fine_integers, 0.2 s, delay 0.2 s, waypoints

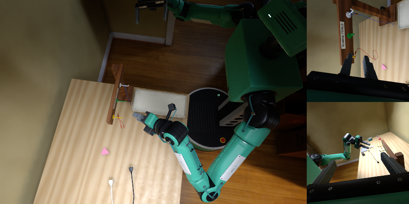R 536 -152 525, 0 100 -7, 98 -2 -21, 110. L 583 249 379, 73 -42 -53, -46 27 -85, 26. Camera 514 467 1222, 0 -32 -95, -100 -2 0
53553,-15170,52459,-13596,-10958,-10219,11000,58297,24875,37864,-11973,20710,-11422,2620

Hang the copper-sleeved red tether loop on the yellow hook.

53592,-15172,52434,-13596,-10959,-10224,11000,56078,25630,38664,-11976,20745,-11409,2620
